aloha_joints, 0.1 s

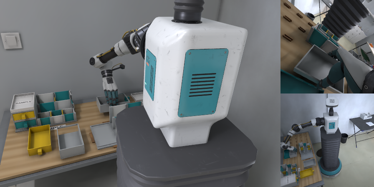R joints -30 78 55 121 -88 -147, 99 -640 100, 0 -1 -100, -17 99 -1, 96, tips 16 -13 122, 21 107 124, 4 102 125, -12 102 121, -28 99 105. Torso joints 438. Base. Camera 206 458 692, -21 -87 -44, -97 22 3
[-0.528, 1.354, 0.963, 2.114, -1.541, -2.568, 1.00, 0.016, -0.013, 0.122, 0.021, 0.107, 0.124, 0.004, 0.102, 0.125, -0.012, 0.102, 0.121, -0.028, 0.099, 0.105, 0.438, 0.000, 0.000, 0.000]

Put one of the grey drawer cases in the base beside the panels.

[-0.594, 1.485, 1.012, 2.280, -1.520, -2.495, 0.92, 0.014, 0.014, 0.126, 0.021, 0.093, 0.128, 0.004, 0.093, 0.126, -0.012, 0.097, 0.122, -0.028, 0.100, 0.105, 0.438, 0.000, 0.000, 0.000]
